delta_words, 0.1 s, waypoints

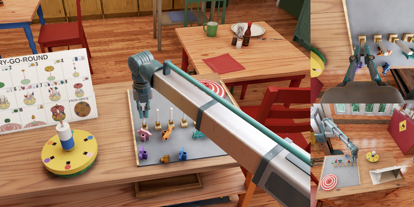R -52 696 796, 0 100 0, 99 0 16, 8. Base. Camera 1649, -1 63 78, 100 1 0

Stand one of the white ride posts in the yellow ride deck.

R left 6 up 48 near 8 tipaway 0 close 8 B501500500
